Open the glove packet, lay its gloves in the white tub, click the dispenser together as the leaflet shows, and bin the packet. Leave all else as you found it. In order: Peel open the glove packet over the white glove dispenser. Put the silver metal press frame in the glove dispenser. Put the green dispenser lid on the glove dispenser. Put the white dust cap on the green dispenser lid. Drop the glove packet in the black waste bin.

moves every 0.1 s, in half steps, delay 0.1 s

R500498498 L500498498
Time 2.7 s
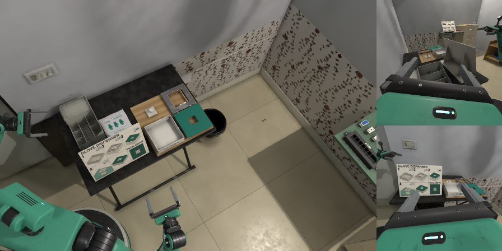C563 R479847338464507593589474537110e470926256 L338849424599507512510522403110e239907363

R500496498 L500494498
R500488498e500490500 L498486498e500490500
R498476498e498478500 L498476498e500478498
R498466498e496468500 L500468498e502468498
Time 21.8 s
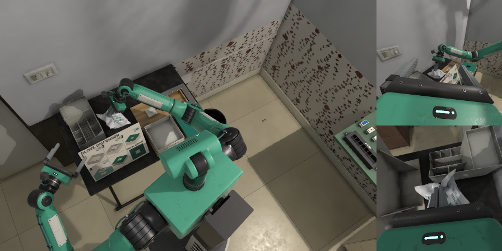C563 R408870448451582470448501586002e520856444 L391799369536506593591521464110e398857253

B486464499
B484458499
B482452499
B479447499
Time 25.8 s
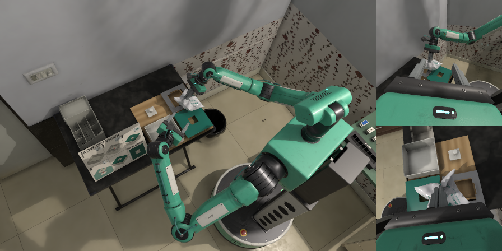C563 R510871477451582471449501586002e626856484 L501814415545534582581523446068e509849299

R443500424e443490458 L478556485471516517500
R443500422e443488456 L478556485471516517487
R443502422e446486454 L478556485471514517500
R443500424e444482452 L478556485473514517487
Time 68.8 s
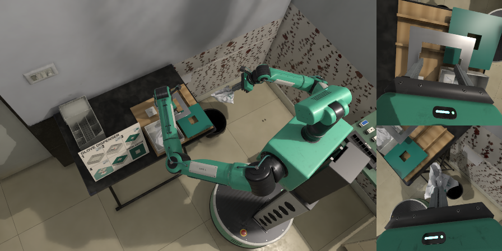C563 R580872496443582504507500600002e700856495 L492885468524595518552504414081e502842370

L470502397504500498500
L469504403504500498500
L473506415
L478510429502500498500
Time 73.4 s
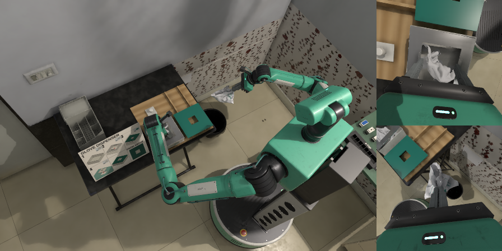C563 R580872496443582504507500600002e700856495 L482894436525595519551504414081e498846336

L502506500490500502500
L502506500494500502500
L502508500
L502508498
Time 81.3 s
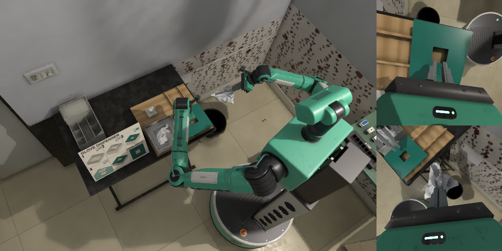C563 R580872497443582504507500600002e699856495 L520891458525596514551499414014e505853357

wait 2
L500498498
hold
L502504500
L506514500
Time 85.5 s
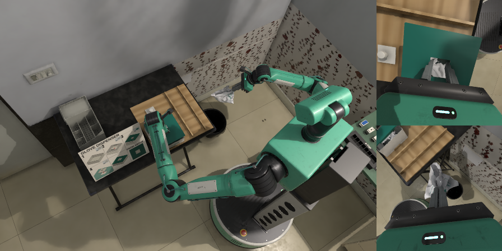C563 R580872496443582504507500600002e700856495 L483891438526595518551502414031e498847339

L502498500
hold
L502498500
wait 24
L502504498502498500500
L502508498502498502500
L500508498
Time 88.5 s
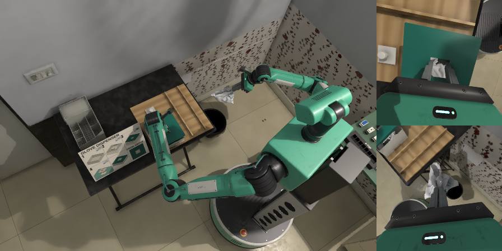C563 R580872496443582504507500600002e700856495 L483892438526595519552503415031e498847339

L500506498
L502504498
L502504498
L500502496
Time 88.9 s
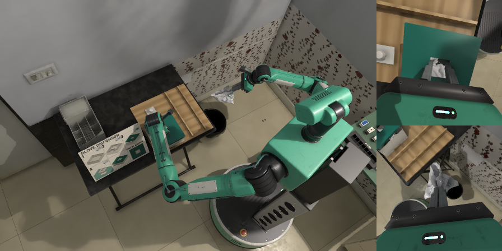C563 R580872496443582504507500600002e700856495 L483894438525595519552503415031e499848339

L500498494
L500496492
L498498492
L500500496498500500500
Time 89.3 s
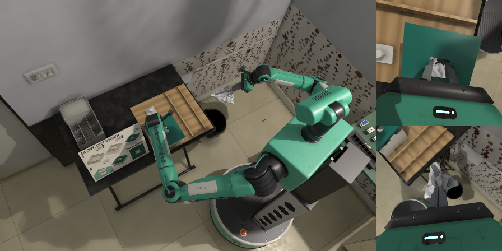C563 R580872496443582504507500600002e700856495 L483895437525595519552503415031e499848338

L502502498496500500500
L502502498496500502500
L500502498496500502500
L502504498496500502500e496494510
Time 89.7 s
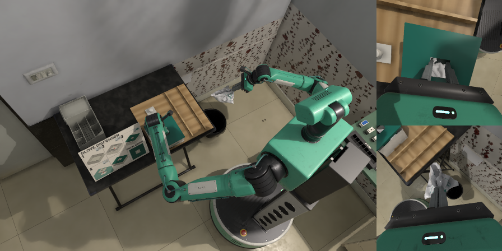C563 R580872496443582504507500600002e700856495 L483895437525595517552502415031e499848339

L502506500
L502508500
L502510498
L502510498
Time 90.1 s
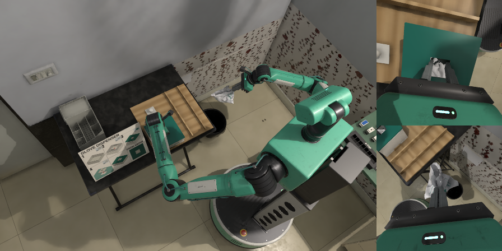C563 R580872496443582504507500600002e700857495 L483897437524596515552500415031e498847340

L502514498
L502518498
L502522498
L502524498
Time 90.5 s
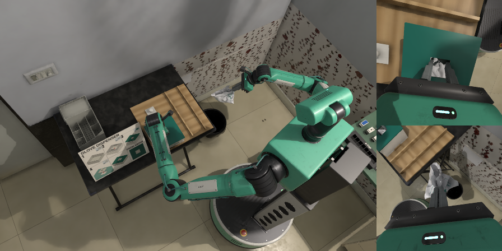C563 R580872496443582504507500600002e699856495 L483897437525596515552500415031e499848340

hold
L500500498500500500500
hold
hold
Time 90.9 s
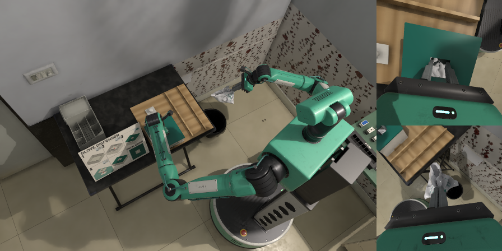C563 R580872496443582504507500600002e699857495 L483897437525596515552500415031e499848340

hold
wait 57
L502500498
hold
L502496498500500502490
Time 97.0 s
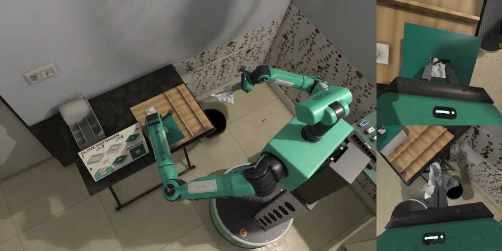C563 R580872496443582504507500600002e699857495 L483897437525596515552500415031e499848340

L500488496500500502490
L496472496500500500490
L490454496502498500496
L484450501502492500507
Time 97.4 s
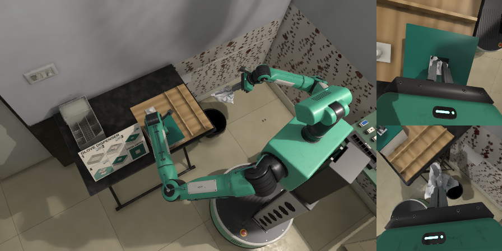C563 R580872496443582504507500600002e699857495 L482893437525596515552500415012e498847339

L480460513500486500500
L479476527502478498504
L477492537502470498500
L476502543502466500504
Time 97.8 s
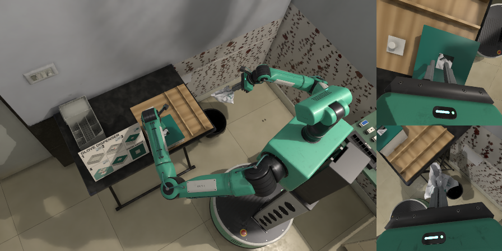C563 R580872496443582504507500600002e700856495 L477886441523595520563501423023e497844342

L476504545504464500500
L474504543504464498504
L476504543504466498500
L476504545504466500504
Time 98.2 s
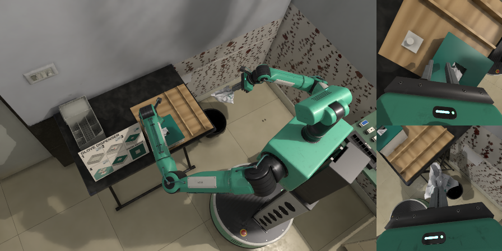C563 R580872496443582504507500600002e700857495 L471888451518594527582501442031e498846349

L474504545502464500500
L474504543502464500505e505494540
L474504543504464500500
L477504541504466500503
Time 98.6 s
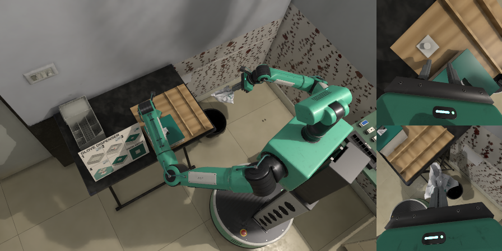C563 R580872496443582504507500600002e700857495 L465889461511594533594501467040e500846357

L479504539504468498500
L481502531502474500500
L487500522502482500500
L494500510502490500500
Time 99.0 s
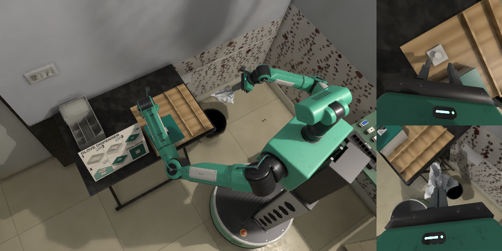C563 R580872496443582504507500600002e700857495 L461890469504593536599500488043e501845365

hold
hold
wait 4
L500498496
hold
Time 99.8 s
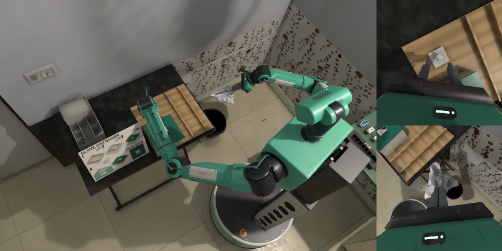C563 R580872496443582504507500600002e700857495 L460890470503593537600500491043e502845366

hold
hold
L502506504
L504516508500500500495
L504528512
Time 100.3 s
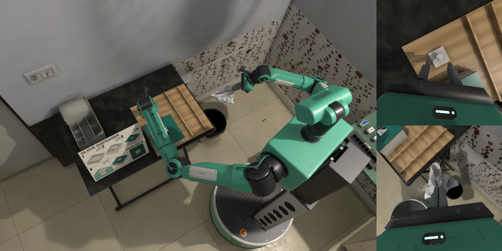C563 R580872496443582504507500600002e700857495 L460891470503593537600500491043e502845367

L504536514
L504534514
L502526510
L502516506
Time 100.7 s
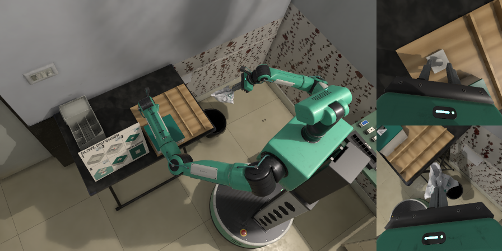C563 R580872496443582504507500600002e700857495 L460898473503593537600500491038e505846371

L502508502502500500497
hold
hold
hold
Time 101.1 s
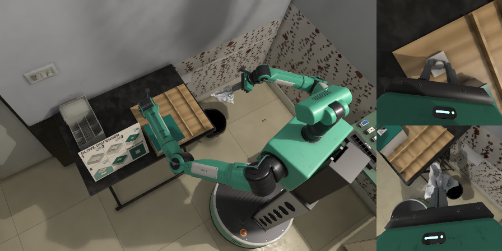C563 R580872496443582504507500600002e700857495 L460901475503593538600500491035e506847373

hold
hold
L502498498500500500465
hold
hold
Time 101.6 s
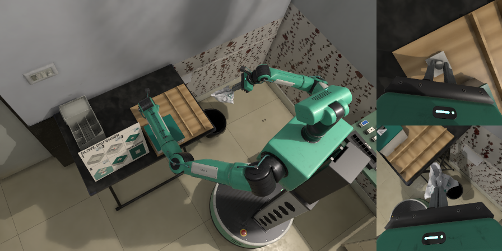C563 R580872496443582504507500600002e700857495 L460901475503593538600500491021e506847373

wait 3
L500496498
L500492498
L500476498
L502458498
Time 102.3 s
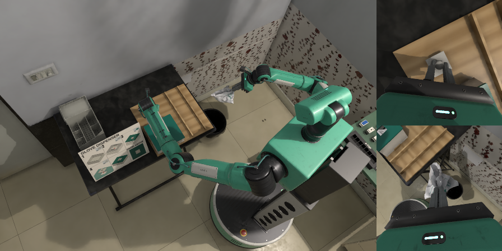C563 R580872496443582504507500600002e700857495 L460900475503593537600500491020e505847372

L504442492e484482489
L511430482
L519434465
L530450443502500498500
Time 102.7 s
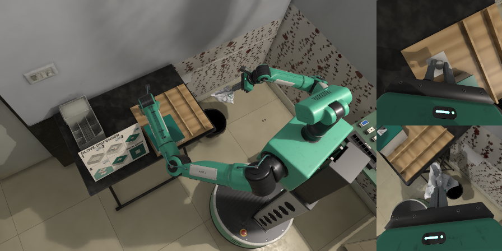C563 R580872496443582504507500600002e700856495 L462887472503593538600501491022e502844368

L539470427506500498500
L547486418508500496500
L549498414510500496500e502524392
L547504414510500496500
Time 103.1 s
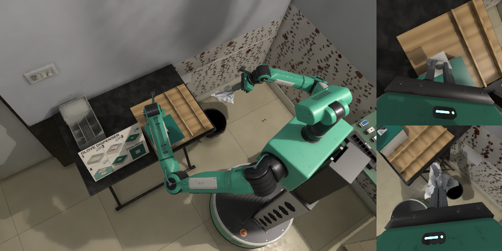C563 R580872496443582504507500600002e700856495 L471882456504591542600500491020e501849349

L545506421508500496500
L538512433
L528514451502500498500
L519510469
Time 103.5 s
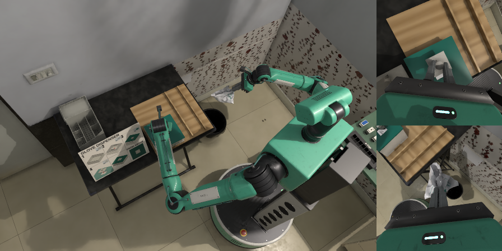C563 R580872496443582504507500600002e700856495 L480884440505588547600499492020e503852328

L509504484
L504502494
L502500498
hold
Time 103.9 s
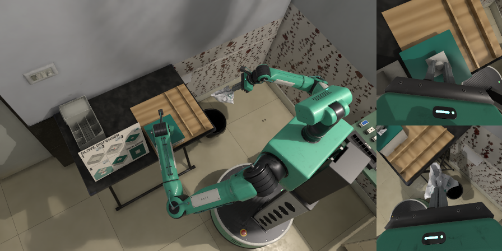C563 R580872496443582504507500600002e700856495 L482885437505588547600499491020e504853323

hold
L502500498
L502504496
L500508494
L500510494
L502508496
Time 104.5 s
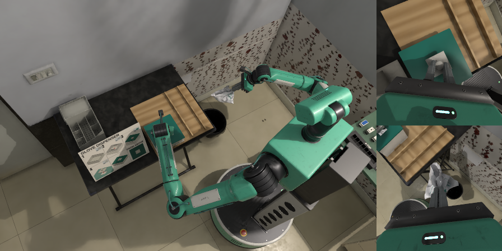C563 R580872496443582504507500600002e699856495 L481886437505588547600499491020e504853322

L502504498
L502504498
L502504498
hold
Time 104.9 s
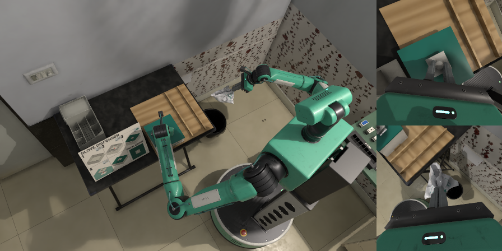C563 R580872496443582504507500600002e700856495 L482888436505588547600499492020e505854322

L500498496
hold
L500498496
L500500496496498502500
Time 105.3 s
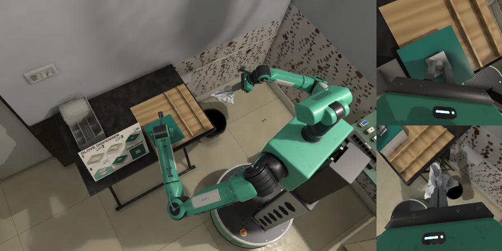C563 R580872496443582504507500600002e700856495 L481889436505588547600499491020e505854321

L502502498488498504500
L504502500486500504500
L504504500486500502500
L502504500490500502500
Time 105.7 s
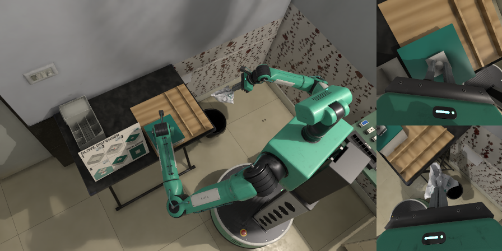C563 R580872496443582504507500600002e700856495 L481889436503591541600500492020e504853324

L502506500496500500500
L502508498
L502508498
L502510498
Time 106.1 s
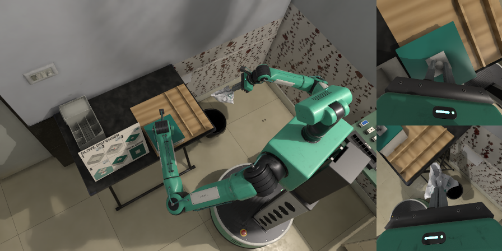C563 R580872496443582504507500600002e700856495 L481890436503593537600500492020e504853326

L502514498
L502518498
L504522496
hold
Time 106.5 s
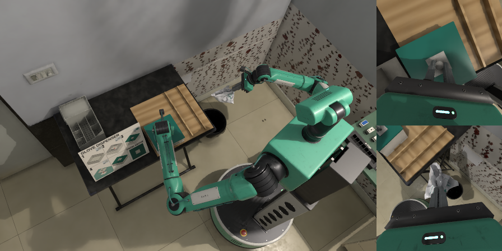C563 R580872496443582504507500600002e699856495 L481891437502593538600501492020e504853326

L502500498
hold
L502500498
hold
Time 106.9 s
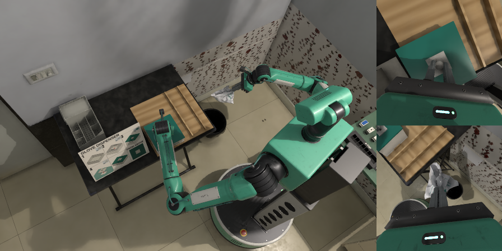C563 R580872496443582504507500600002e699857495 L481891437502593537600501492020e504854326

hold
hold
hold
hold
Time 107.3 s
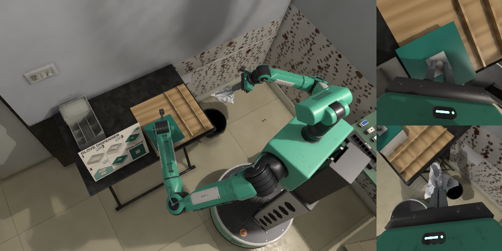C563 R580872496443582504507500600002e700856495 L481891437502593537600501492020e504854326

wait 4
R504508502500502500500
R506522508 L502500496500500500510
R507542516500506500500 L502498496
R511558524500508500500 L502494496500500500520
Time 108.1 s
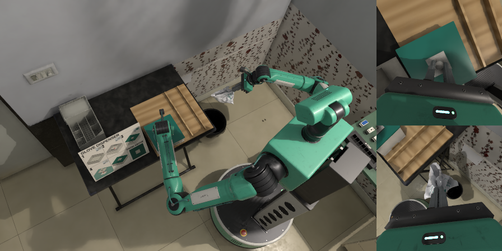C563 R581875498443582505508500600002e701857494 L481891436502593537600501492029e504854326

R515566529500508502500 L502480494500500500500
R515570531500510502500 L502468488
R515572531502510500500 L505454476500502500500
R515572531502510500500 L511448462502504498504
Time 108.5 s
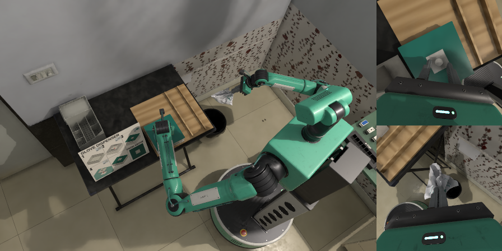C563 R584891504443582508515500599002e706859490 L482886434502593537600501492040e503852325

R513572530500510502500 L528456445506506498500
R515572529500510502500 L542468429510508498504
R515572529500510500500 L551478422510512496500e511468402
R515572531500510500500 L555484418510514496504
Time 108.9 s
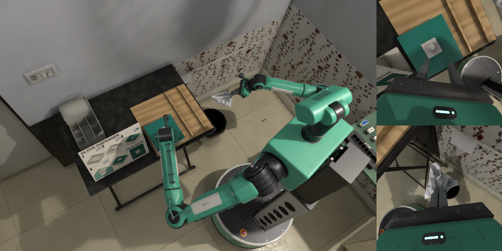C563 R587907511443581513522500598002e709862485 L489878421505591542599500487048e503848311

R515574533502510500500 L557486416510514496500
R513572530502510500500 L557488416510512496504
R513564526500508502500 L555488420512512496500
R513558524500508500500 L553488424510512496503
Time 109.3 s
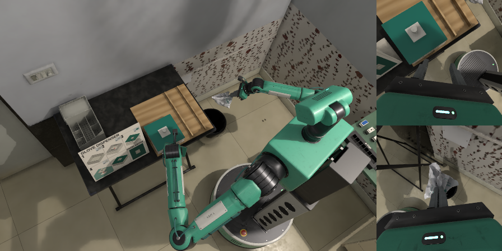C563 R589924518444581517529500596002e708866481 L501875403511587548597500477056e507836287

R509540516500506500500 L542488441508510496500
R506520508 L529492461506508498500
R504510504502502500500 L523494469504506498500e489400482
R502506502 L523494471502504498500e472358501
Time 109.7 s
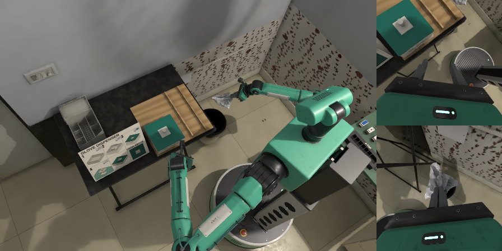C563 R591931522444581518532500595002e707868479 L509873392516584552596500471059e510814272

R502506502500502500500 L523494471504506498500
R502504504 L521494473
L519494475502504498500
L513494480
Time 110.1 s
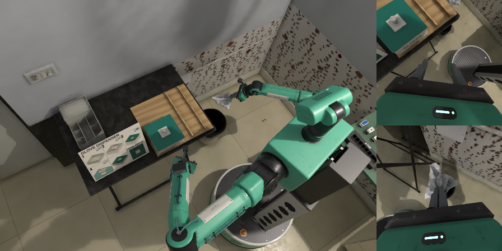C563 R591933522445581519533500595002e706868479 L513872386518583553595500468059e504780277

L504496490502500500500
R502498498
hold
hold
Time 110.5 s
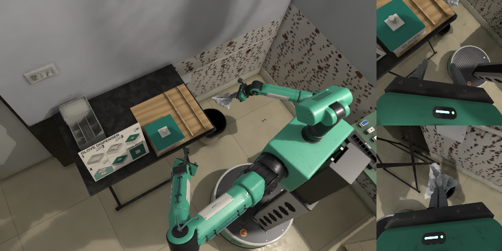C563 R591933522445581519533500595002e706868479 L514872384519582554594500467059e504774278

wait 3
R502500500 L502500498
R502506500e498506502 L502506498e498510502
R500516500e498518502 L502516500e498520502
R500526500e498530502 L502526500e500532500
